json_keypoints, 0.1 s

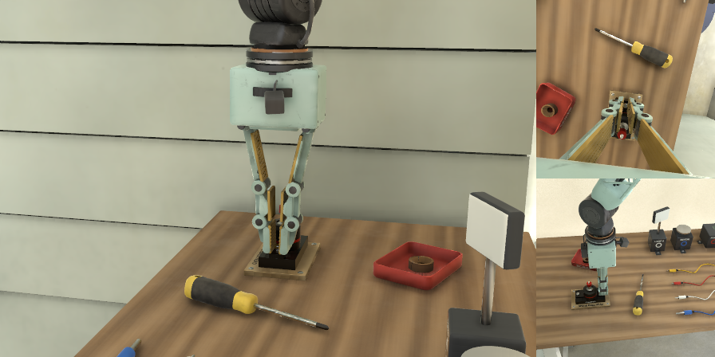R 685 -425 906, -1 0 -100, 1 100 0, 10. Camera -237 -620 1234, 94 21 -25, 22 -98 0
{"arm": {"points": [685.8, -425.9, 1026.5, 685.0, -440.5, 906.4, 685.4, -410.4, 906.5]}}

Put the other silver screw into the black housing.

{"arm": {"points": [685.8, -425.9, 1024.5, 685.1, -440.2, 904.4, 685.4, -410.7, 904.5]}}
